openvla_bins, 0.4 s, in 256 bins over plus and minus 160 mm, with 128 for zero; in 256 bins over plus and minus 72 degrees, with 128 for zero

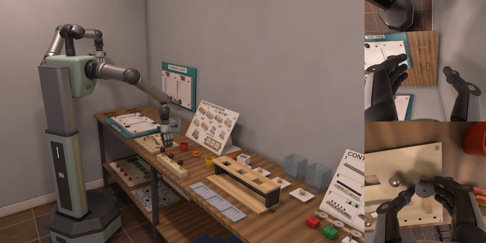R -114 152 1943, 2 95 30, 50 25 -83, 41, tips 0 -32 145, 23 27 147, 0 27 146, -23 28 147. L -731 -486 2524, 0 95 31, -45 -28 85, 76, tips 0 48 145, 23 -46 147, 0 -46 146, -23 -46 147. Base. Camera 1619, 0 -95 -32

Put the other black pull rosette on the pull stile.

128 122 126 128 128 128 43 128 141 124 128 120 126 128 119 125 128 120 126 128 128 128 128 128 128 155 128 128 128 128 128 128 128 128 128 128 128 128 128 128 128
